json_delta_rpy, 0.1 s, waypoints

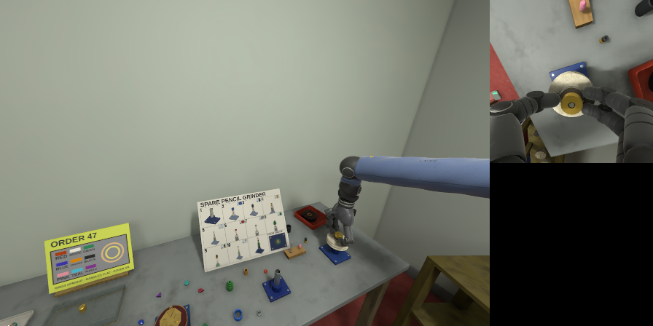R 852 -208 102, 0 0 -100, 95 30 0, 35, tips 0 -30 158, 15 27 160, -15 28 160. Base. Camera 147 22 700, 89 28 -35, 30 -95 -1

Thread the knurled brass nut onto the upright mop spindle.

{"arm": {"position": {"x": 0.2, "y": -1.4, "z": 0.9}, "rotation": {"roll": -0.4, "pitch": 0.0, "yaw": 25.0}, "grip": 0.24, "thumb": {"thumb_x": 0.0, "thumb_y": 0.0, "thumb_z": 0.1}, "index": {"index_x": 0.0, "index_y": 1.0, "index_z": 0.0}, "middle": {"middle_x": 0.0, "middle_y": 1.0, "middle_z": 0.0}}, "base": {"forward": 0.0, "left": -0.1, "turn_left": 0.0}}
